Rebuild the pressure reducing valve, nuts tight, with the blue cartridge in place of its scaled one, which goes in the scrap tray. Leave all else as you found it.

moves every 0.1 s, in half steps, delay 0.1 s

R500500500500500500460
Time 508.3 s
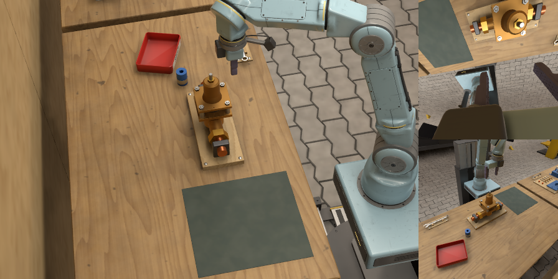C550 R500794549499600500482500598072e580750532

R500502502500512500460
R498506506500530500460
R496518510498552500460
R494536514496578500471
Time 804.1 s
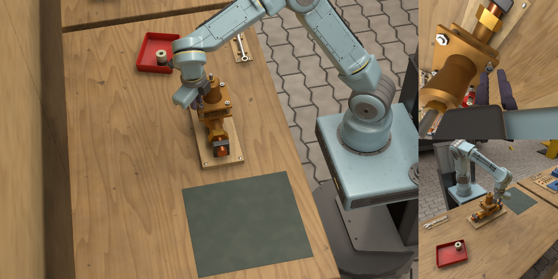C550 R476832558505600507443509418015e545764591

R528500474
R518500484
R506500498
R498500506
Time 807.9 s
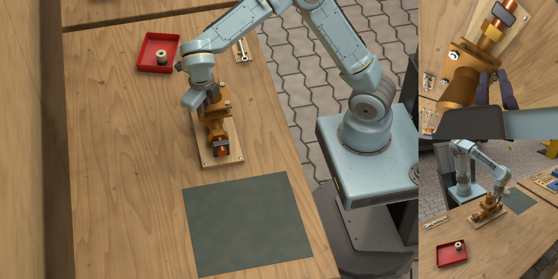C550 R479833557505600507443508418016e546763591

R480500512
R492502498e488508504
R506500484
R518500478
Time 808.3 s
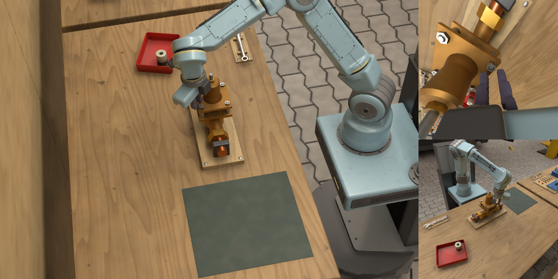C550 R475833558505600507443509418015e544765591

R528500476
R530500474
R522500486
R512498502
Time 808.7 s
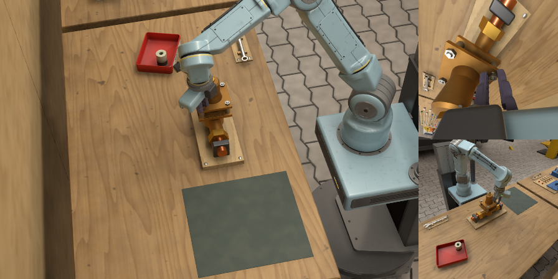C550 R481833554505600508443509418015e547762590

R494500516
R478502520
R470502524
R470500526
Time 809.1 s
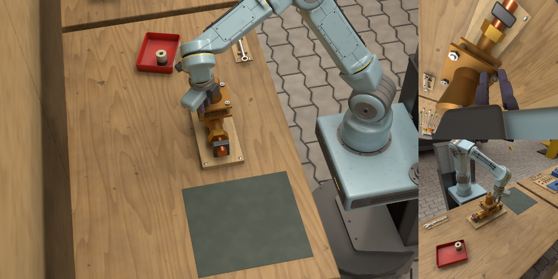C550 R479833557505600507443508418016e546763591

R480500512
R490502498
R506500484
R520500478
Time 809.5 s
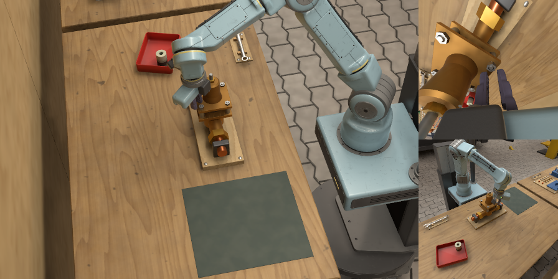C550 R475833558505600507443509418015e544765591

R528500476
R530500474
R522500486
R510498502
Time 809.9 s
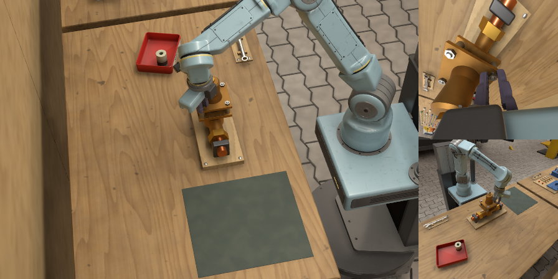C550 R481833554505600508443509418015e547762590

R494500518
R480500520
R470502524
R470502524
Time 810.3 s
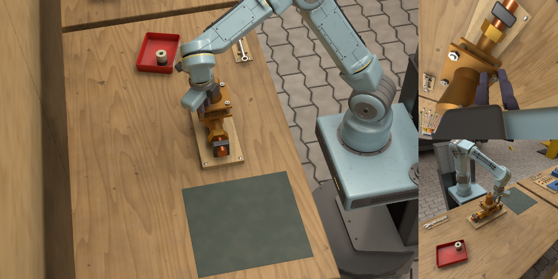C550 R479833557505600507443508418016e546763591

R484500510
R496500500
R500500494
hold
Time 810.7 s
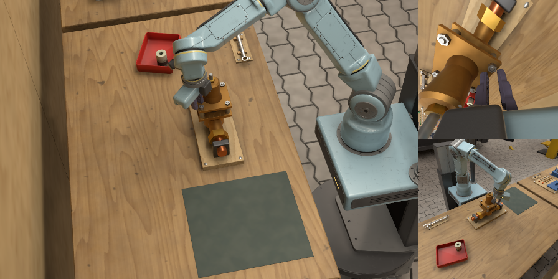C550 R476833558505600507443509418015e544764591

hold
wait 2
R500500496
R506500490
R514500484
